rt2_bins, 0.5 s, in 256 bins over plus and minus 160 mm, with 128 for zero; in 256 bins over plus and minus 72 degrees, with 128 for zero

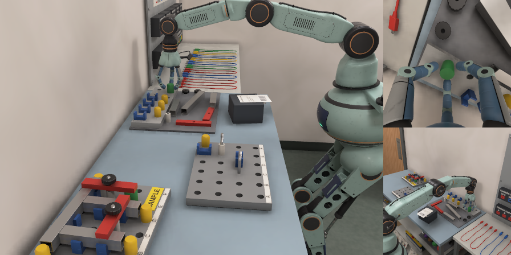R 689 -51 911, 3 -7 -100, 1 100 -7, 40, tips 0 -28 146, 24 14 147, -24 14 146. Base. Camera 433 1397 1370, 10 -91 -41, -99 -11 0

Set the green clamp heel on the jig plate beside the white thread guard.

0 128 128 126 128 128 128 193 128 131 128 125 125 128 130 126 128 128 128 128
